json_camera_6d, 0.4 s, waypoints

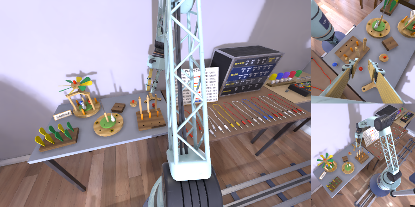R -41 -115 946, -24 91 35, -72 -41 57, 41. Base. Camera 722, 0 -77 -64
{"arm": {"position": [-0.041, -0.115, 0.946], "rotation": [-0.654, 0.112, -0.748, -0.717, -0.407, 0.566], "gripper": 0.041}, "base": [0.000, 0.000, 0.000]}

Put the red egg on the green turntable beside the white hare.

{"arm": {"position": [-0.021, -0.059, 1.019], "rotation": [-0.286, 0.389, -0.875, -0.955, -0.191, 0.227], "gripper": 0.040}, "base": [0.000, 0.000, 0.000]}
